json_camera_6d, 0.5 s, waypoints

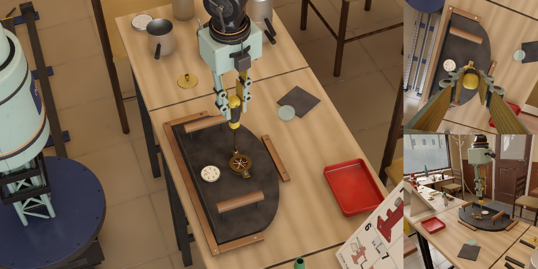R 77 -70 1620, 7 64 76, 87 -41 27, 31. Camera 1411, -6 -64 -76
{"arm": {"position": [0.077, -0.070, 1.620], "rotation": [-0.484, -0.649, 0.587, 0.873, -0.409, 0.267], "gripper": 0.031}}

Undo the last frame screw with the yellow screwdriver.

{"arm": {"position": [0.076, -0.074, 1.615], "rotation": [0.160, -0.762, 0.628, 0.985, 0.080, -0.154], "gripper": 0.020}}
